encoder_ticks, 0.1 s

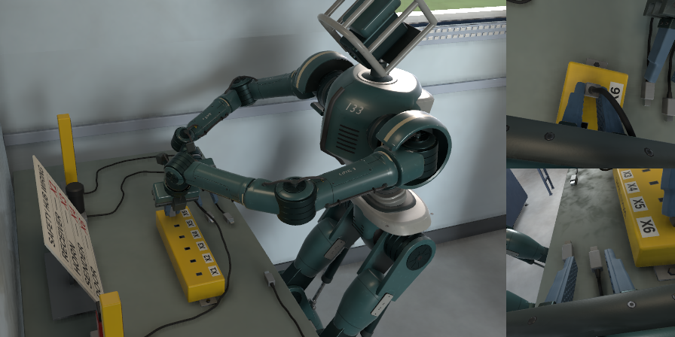R joints 49 56 -67 93 -51 59 -86, 427 -142 868, -9 86 -49, 99 11 1, 38. L joints 79 7 -87 62 -82 64 140, 540 -88 893, -1 -47 -88, -100 0 1, 17. Torso joints 380. Base. Camera 848 1159 1775, -34 -79 -50, -93 36 5
2601,2685,1280,3112,1470,2722,1067,38,2947,2122,1062,2748,1111,2780,3645,17,380,0,0,2048

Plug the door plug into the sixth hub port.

2601,2684,1280,3111,1470,2721,1066,38,2946,2122,1062,2747,1111,2780,3643,38,380,0,0,2048
